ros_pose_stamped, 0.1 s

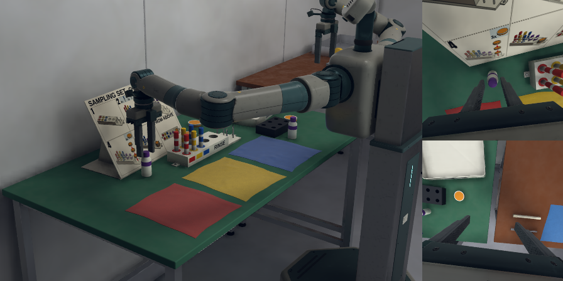R 419 -429 259, 0 0 -100, 0 -100 0, 128. L 555 614 96, 0 0 -100, 0 -100 0, 46. Base. Camera -820 2006 899, 57 -73 -36, -79 -62 1
right_pose: {position: {x: 0.4195, y: -0.4288, z: 0.2590}, orientation: {x: 1.000, y: 0.001, z: 0.001, w: 0.000}}
right_gripper: {position: 0.1280}
left_pose: {position: {x: 0.5553, y: 0.6140, z: 0.0956}, orientation: {x: 1.000, y: -0.002, z: -0.001, w: 0.002}}
left_gripper: {position: 0.0456}
base: {forward: 0.0000, left: 0.0000, turn_left: 0.000}

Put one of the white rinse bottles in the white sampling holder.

right_pose: {position: {x: 0.4194, y: -0.4289, z: 0.2589}, orientation: {x: 1.000, y: 0.001, z: 0.001, w: -0.001}}
left_pose: {position: {x: 0.5554, y: 0.6138, z: 0.0867}, orientation: {x: 1.000, y: -0.002, z: 0.000, w: 0.001}}
